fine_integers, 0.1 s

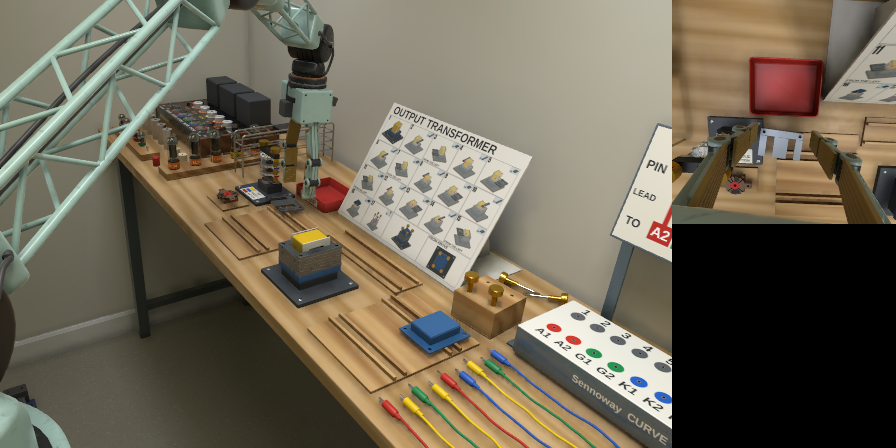R 813 656 68, -7 0 -100, -10 -100 1, 102. Camera 104 -513 639, 52 73 -45, 83 -56 5
81311,65615,6776,31327,-1562,-1078,10159

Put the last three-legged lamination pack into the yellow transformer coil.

81300,65718,5876,31348,-1552,-1065,10155
